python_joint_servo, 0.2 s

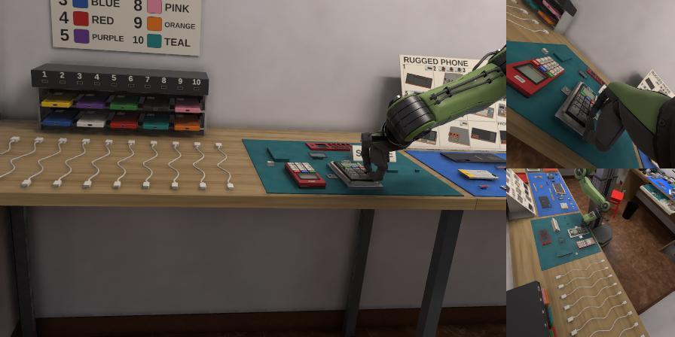R joints -22 46 102 -104 110, 232 -531 25, -19 -19 -96, -23 -95 23, 1, tips 18 34 106, 19 56 108, 7 45 64, -10 42 57. Torso joints 747. Base. Camera 902 283 355, -40 -86 -31, -91 40 7
arm.servo_j([-0.386, 0.804, 1.784, -1.817, 1.927])
arm.gripper.move(0.001)
arm.move_thumb(0.018, 0.034, 0.106)
arm.move_index(0.019, 0.056, 0.108)
arm.move_middle(0.007, 0.045, 0.064)
arm.move_ring(-0.010, 0.042, 0.057)
torso.move(0.747)
base.move(0.000, 0.000, 0.000)

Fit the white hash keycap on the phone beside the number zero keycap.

arm.servo_j([-0.385, 0.803, 1.784, -1.817, 1.926])
arm.gripper.move(0.000)
arm.move_thumb(0.018, 0.036, 0.106)
arm.move_index(0.019, 0.054, 0.107)
arm.move_ring(-0.010, 0.042, 0.058)
base.move(0.000, 0.000, 0.001)
